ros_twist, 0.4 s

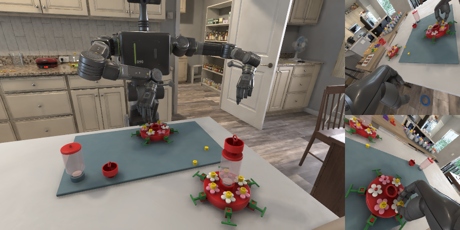R 333 -43 79, 0 0 -100, 83 -57 0, 8, tips 15 35 124, 24 57 125, 6 59 125, -10 43 58, -22 41 52. L 412 413 164, 0 -1 -100, -70 71 -1, 16, tips 15 -25 125, 15 -69 125, 6 -43 74, -10 -41 65, -22 -39 60. Base. Camera 1160 -195 462, -87 29 -39, 31 95 2

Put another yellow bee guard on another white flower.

right_twist: {linear: {x: 0.001, y: 0.000, z: -0.010}, angular: {x: 0.00, y: 0.00, z: 0.00}}
right_gripper: {position: 0.000}
right_thumb: {thumb_x: -0.002, thumb_y: -0.007, thumb_z: 0.005}
right_index: {index_x: -0.001, index_y: 0.002, index_z: 0.002}
right_middle: {middle_x: 0.001, middle_y: 0.004, middle_z: 0.002}
right_ring: {ring_x: 0.000, ring_y: -0.003, ring_z: 0.003}
right_little: {little_x: 0.002, little_y: -0.003, little_z: 0.003}
left_twist: {linear: {x: 0.000, y: 0.000, z: 0.000}, angular: {x: 0.00, y: 0.00, z: 0.00}}
left_gripper: {position: 0.016}
left_thumb: {thumb_x: 0.000, thumb_y: 0.000, thumb_z: 0.000}
left_index: {index_x: 0.000, index_y: 0.000, index_z: 0.000}
left_middle: {middle_x: 0.000, middle_y: 0.000, middle_z: 0.000}
left_ring: {ring_x: 0.000, ring_y: 0.000, ring_z: 0.000}
left_little: {little_x: 0.000, little_y: 0.000, little_z: 0.000}
cmd_vel: {linear: {x: 0.000, y: 0.000}, angular: {z: 0.000}}
